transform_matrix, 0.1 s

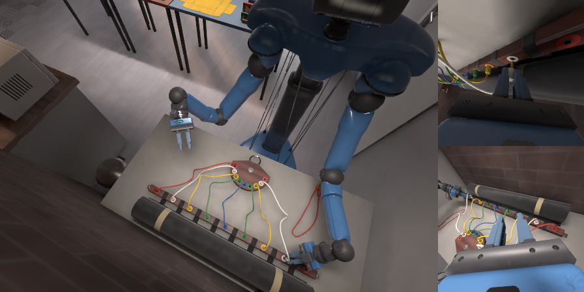R 513 -370 305, 74 52 -42, 57 -82 0, 27. L 707 227 76, 45 -54 -71, 77 64 0, 14. Base. Camera 774 -72 1080, -38 -20 -90, -44 90 -1
right matrix: 0.348 0.571 0.743 0.513 0.242 -0.821 0.518 -0.370 0.906 0.000 -0.424 0.305; gripper: 0.027
left matrix: -0.449 0.770 0.452 0.707 0.547 0.638 -0.543 0.227 -0.706 0.004 -0.708 0.076; gripper: 0.014
base: 0.000 0.000 0.000

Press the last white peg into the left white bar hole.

left matrix: -0.450 0.771 0.452 0.707 0.548 0.637 -0.541 0.227 -0.705 0.004 -0.709 0.075; gripper: 0.000
